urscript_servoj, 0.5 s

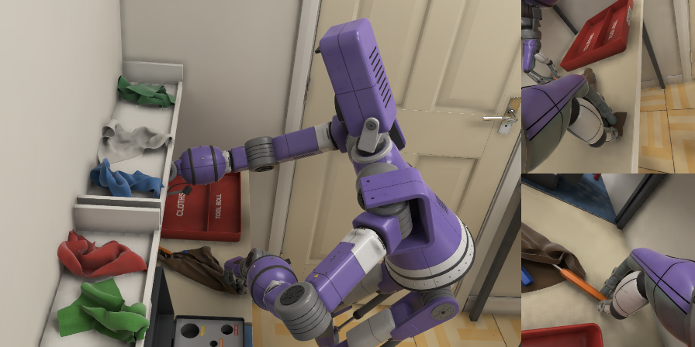R joints 88 11 -41 34 72 -61 -61, 667 -96 22, 1 2 -100, 48 88 2, 8, tips 15 34 125, 21 57 126, 5 57 125, -12 52 121. L joints 99 50 -110 121 34 -35 38, 392 61 15, 1 -1 -100, -53 85 -1, 5, tips 15 -34 124, 21 -53 124, 4 -55 124, -13 -51 122. Torso joints 376. Base. Camera 472 1266 1305, -7 -80 -59, -100 1 9
servoj([1.5337, 0.1998, -0.7150, 0.5930, 1.2653, -1.0662, -1.0560]) # right
rq_move(235) # right
set_thumb([0.015, 0.034, 0.125]) # right
set_index([0.021, 0.057, 0.126]) # right
set_middle([0.005, 0.057, 0.125]) # right
set_ring([-0.012, 0.052, 0.121]) # right
servoj([1.7360, 0.8684, -1.9182, 2.1129, 0.5981, -0.6101, 0.6576]) # left
rq_move(241) # left
set_thumb([0.015, -0.034, 0.124]) # left
set_index([0.021, -0.053, 0.124]) # left
set_middle([0.004, -0.055, 0.124]) # left
set_ring([-0.013, -0.051, 0.122]) # left
set_torso([0.376])
set_base([0.000, 0.000, 0.0000])

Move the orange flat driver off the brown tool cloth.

servoj([1.5999, 0.1480, -0.6767, 0.4030, 1.2917, -1.0145, -1.1404]) # right
rq_move(255) # right
set_thumb([0.016, 0.049, 0.119]) # right
set_index([0.020, 0.047, 0.122]) # right
set_middle([0.004, 0.054, 0.124]) # right
set_ring([-0.013, 0.051, 0.121]) # right
servoj([1.7204, 0.8635, -1.9226, 2.0936, 0.5874, -0.6011, 0.6576]) # left
rq_move(238) # left
set_index([0.020, -0.055, 0.125]) # left
set_middle([0.004, -0.057, 0.125]) # left
set_base([0.000, 0.000, 0.0001])
